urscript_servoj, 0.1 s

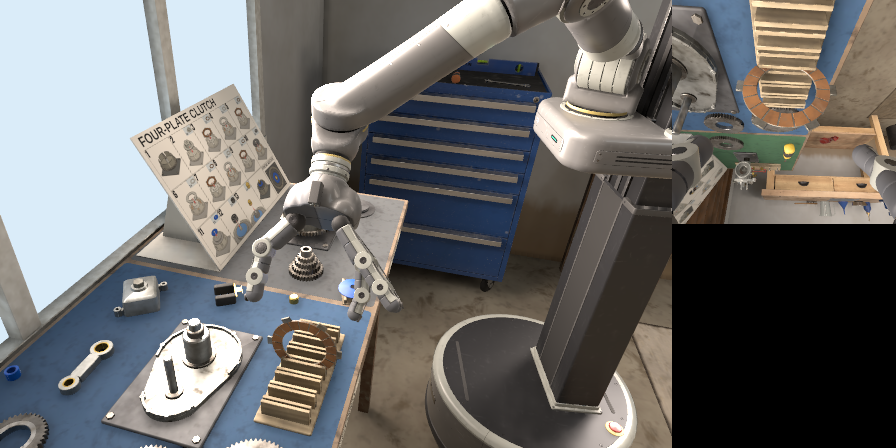R joints -57 60 -36 77 -72 -61 5, 625 564 145, 9 66 -74, -99 15 1, 125, tips 0 -76 176, 30 124 157, 0 73 178, -30 123 159. Torso joints 819. Camera 548 1079 570, 6 -86 -51, -99 -10 4
servoj([-0.9884, 1.0539, -0.6276, 1.3359, -1.2636, -1.0648, 0.0857])
rq_move(45)
set_thumb([0.000, -0.076, 0.176])
set_index([0.030, 0.124, 0.157])
set_middle([0.000, 0.073, 0.178])
set_ring([-0.030, 0.123, 0.159])
set_torso([0.819])

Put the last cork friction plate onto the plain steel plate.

servoj([-0.9749, 1.1092, -0.6016, 1.3158, -1.2307, -1.0377, 0.0366])
rq_move(44)
set_index([0.030, 0.125, 0.157])
set_ring([-0.030, 0.126, 0.156])
